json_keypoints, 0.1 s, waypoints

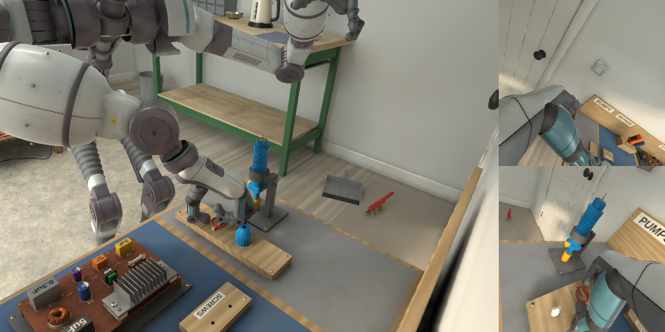R 775 -60 21, 0 0 -100, 65 76 0, 22, tips 24 29 133, 25 87 135, 9 54 93. L 667 300 401, 36 -84 -40, -83 -48 27, 119, tips 21 14 152, 30 -130 154, 6 -130 154. Camera 1217 -395 488, -64 58 -50, 64 77 8
{"right": {"points": [774.3, -59.2, 140.5, 761.2, -75.6, 20.5, 788.2, -43.8, 20.5], "thumb": [24.4, 28.7, 133.4], "index": [25.2, 87.5, 135.3], "middle": [8.9, 54.3, 93.3]}, "left": {"points": [624.2, 401.6, 449.5, 609.0, 267.0, 419.9, 724.9, 333.9, 382.3], "thumb": [21.4, 13.5, 151.9], "index": [29.9, -129.6, 153.6], "middle": [5.8, -130.1, 154.5]}}

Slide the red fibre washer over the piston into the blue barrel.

{"right": {"points": [774.1, -59.6, 141.0, 762.7, -74.3, 21.0, 786.3, -45.9, 21.0], "thumb": [24.4, 31.0, 133.4], "index": [26.1, 82.6, 135.3], "middle": [8.9, 54.3, 93.4]}, "left": {"points": [624.1, 401.7, 449.5, 608.9, 267.0, 419.9, 724.8, 334.0, 382.4]}}
